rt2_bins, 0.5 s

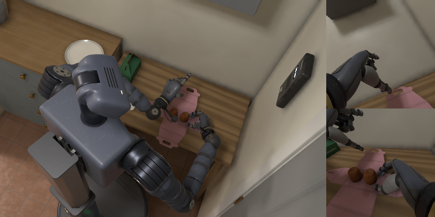R 529 -111 18, -9 66 -75, 96 25 11, 34, tips 15 23 125, 24 70 126, 7 72 126, -10 40 66, -22 39 59. L 595 5 141, 89 -6 -46, -46 -16 -87, 72, tips 15 12 123, 15 -106 124, 6 -43 74, -10 -41 65, -21 -39 59. Base. Camera -218 -401 1448, 42 26 -87, 67 -74 10

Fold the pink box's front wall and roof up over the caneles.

0 128 128 128 128 128 128 152 128 128 127 128 128 128 128 126 128 128 128 128 128 128 128 64 116 135 94 156 106 63 128 128 128 128 128 128 128 128 128 128 128 128 128 128 128 128 128 128
